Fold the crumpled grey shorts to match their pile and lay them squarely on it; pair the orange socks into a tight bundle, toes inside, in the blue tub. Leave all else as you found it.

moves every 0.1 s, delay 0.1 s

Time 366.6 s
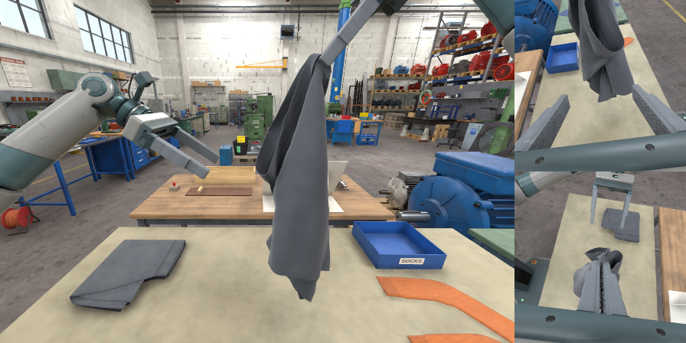C519 R528481359439579501501500600003e589492307 L474530364582557498498500400102e374543318 E500519

L515482498
hold
hold
hold
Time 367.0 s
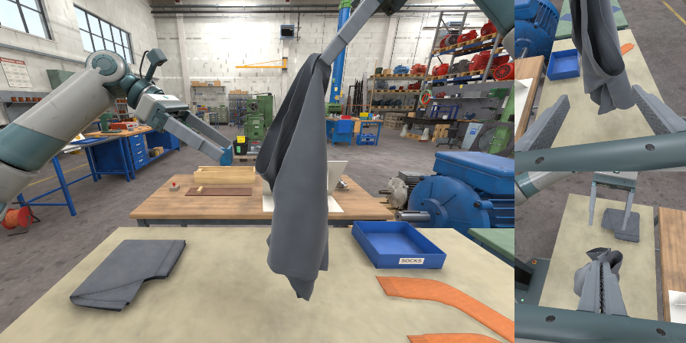C519 R528481359439579501501500600003e589492307 L479524364582557499498500400102e377539319 E500519

L501499498
L501499498
hold
hold
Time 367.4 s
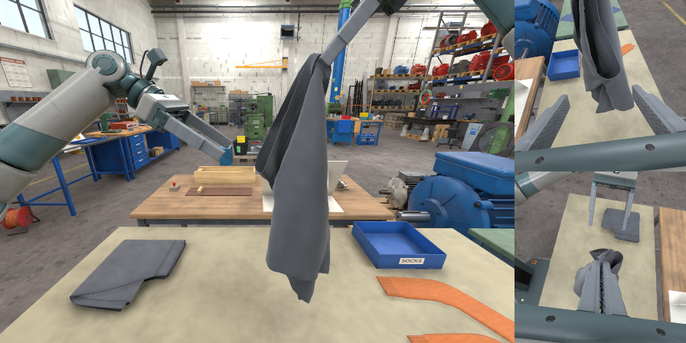C519 R528481359439579501501500600003e589492307 L480524364582557499498500400102e377539319 E500519

hold
hold
hold
hold
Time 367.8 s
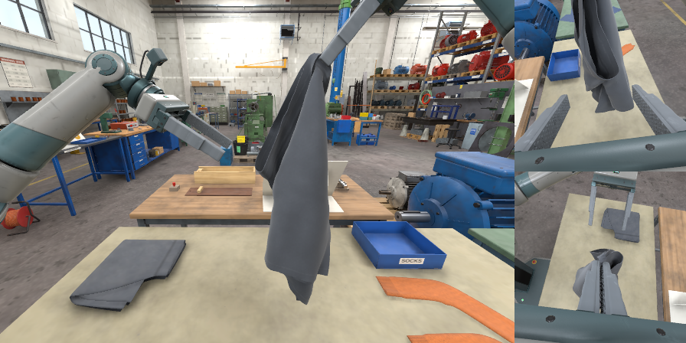C519 R528481359439579501501500600003e589492307 L479524364582557499498500400102e377539319 E500519

hold
hold
hold
hold
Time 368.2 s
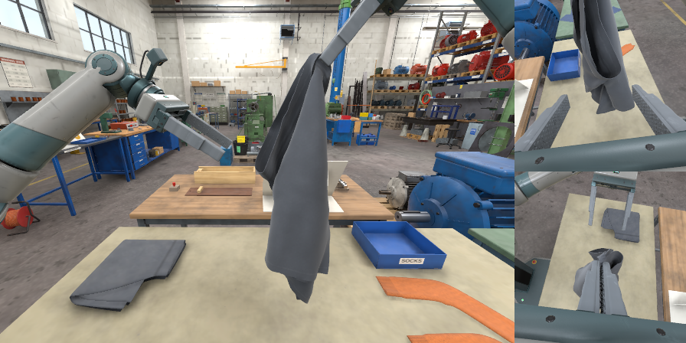C519 R528481359439579501501500600003e589492307 L479524364582557499498500400102e377539319 E500519

hold
hold
hold
hold
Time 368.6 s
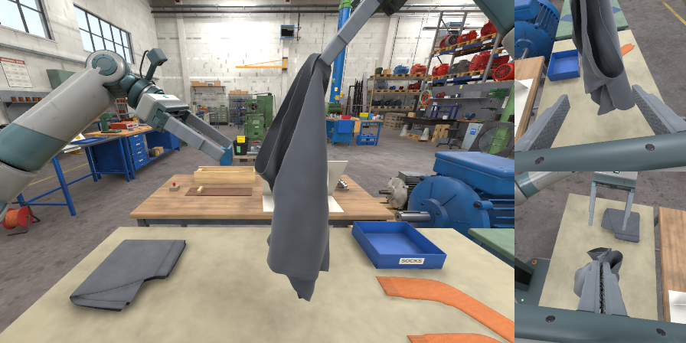C519 R528481359439579501501500600003e589492307 L479524364582557499498500400102e377539319 E500519

hold
hold
hold
hold
